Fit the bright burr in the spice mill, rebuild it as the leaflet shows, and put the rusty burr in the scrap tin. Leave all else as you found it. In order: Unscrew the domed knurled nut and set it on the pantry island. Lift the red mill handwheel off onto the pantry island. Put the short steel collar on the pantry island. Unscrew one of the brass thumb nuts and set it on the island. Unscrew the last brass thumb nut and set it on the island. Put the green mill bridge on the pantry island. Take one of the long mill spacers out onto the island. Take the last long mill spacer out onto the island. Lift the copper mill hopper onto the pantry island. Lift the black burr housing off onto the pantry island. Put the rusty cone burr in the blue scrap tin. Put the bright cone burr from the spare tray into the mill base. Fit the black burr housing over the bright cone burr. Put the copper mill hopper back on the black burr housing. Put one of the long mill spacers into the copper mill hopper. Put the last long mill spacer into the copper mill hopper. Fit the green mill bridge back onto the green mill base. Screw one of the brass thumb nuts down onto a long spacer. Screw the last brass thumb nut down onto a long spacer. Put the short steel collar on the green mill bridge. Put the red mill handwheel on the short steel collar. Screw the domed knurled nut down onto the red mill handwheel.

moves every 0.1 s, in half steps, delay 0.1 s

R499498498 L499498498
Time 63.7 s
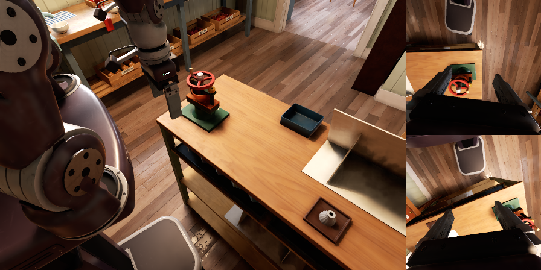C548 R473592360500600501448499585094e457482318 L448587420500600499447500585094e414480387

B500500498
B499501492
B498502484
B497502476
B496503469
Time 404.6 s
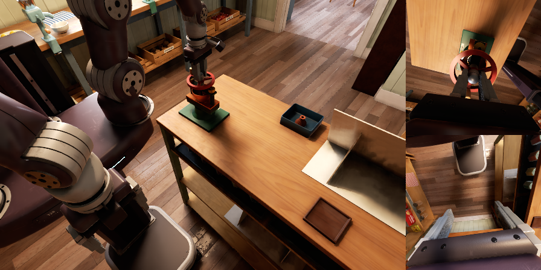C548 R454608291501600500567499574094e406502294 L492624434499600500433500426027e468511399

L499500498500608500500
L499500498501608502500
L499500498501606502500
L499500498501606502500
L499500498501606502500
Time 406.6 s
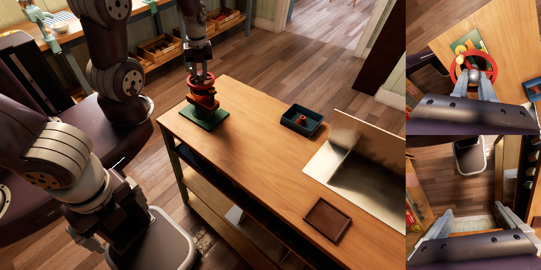C548 R454608291501600500567499574094e406502294 L492624434500600499600500507026e468511400

hold
hold
L499498498500502500517
L499494498
L499480498
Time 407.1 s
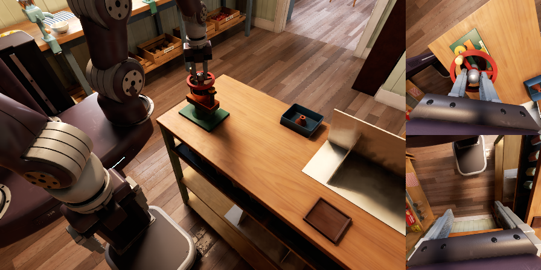C548 R454608291501600500567499574094e406502294 L492624434500600499600500506042e468511400

L497466495
L489456483500494500500
L478452467500486500500
L461456442499478498500
L446462420499474498540
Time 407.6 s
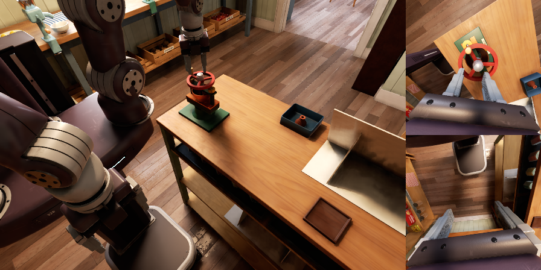C548 R454608291501600500567500574094e406502294 L489614429500600500599500512042e464505393

L440470410500470500540
Re500502500 L441478412498470501534e454468432
L454488432497476502500e468476452
Re500502500 L470496455497482502500e479488468
L484500477
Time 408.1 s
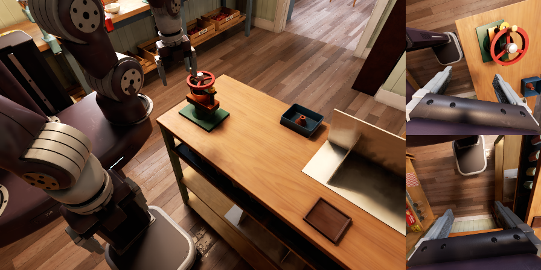C548 R454609290501600500567499574094e406502294 L475608408501600500593499537094e451497373

hold
hold
L499498498500500500500
hold
hold
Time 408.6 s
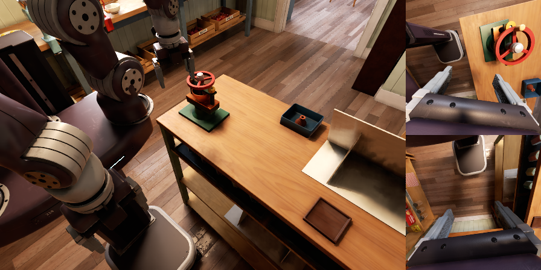C548 R454608291501600500567499574094e405502294 L474608407500600499592500539094e449496371

hold
hold
hold
hold
hold
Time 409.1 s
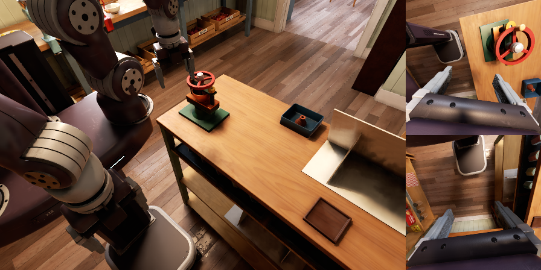C548 R454608291501600500567499574094e405502294 L474608407500600499592500539094e449496371

hold
hold
hold
hold
hold
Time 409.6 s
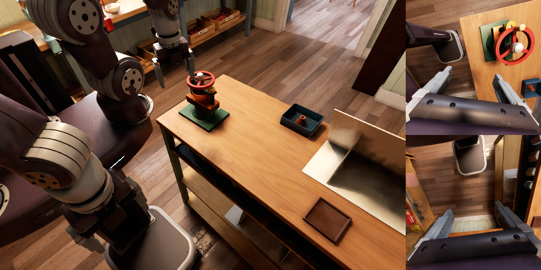C548 R454608291501600500567499574094e405502294 L474608407500600499592500539094e449496371

done
